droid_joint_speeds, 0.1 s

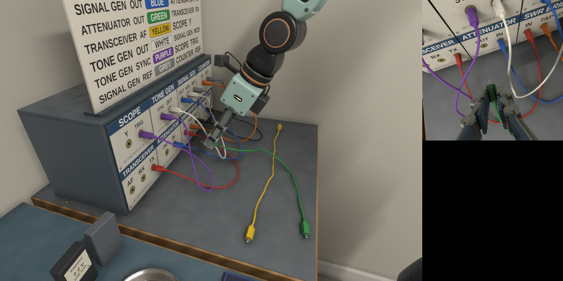R joints 4 30 10 123 0 -2 -11, 561 63 130, 48 11 -87, 24 -97 1, 14. Torso joints 445. Camera 235 477 440, 54 -67 -51, -79 -62 -3

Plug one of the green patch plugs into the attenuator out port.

[-0.11, 0.68, -0.06, -0.73, -0.10, 0.09, -0.08, 1.00, 0.001]
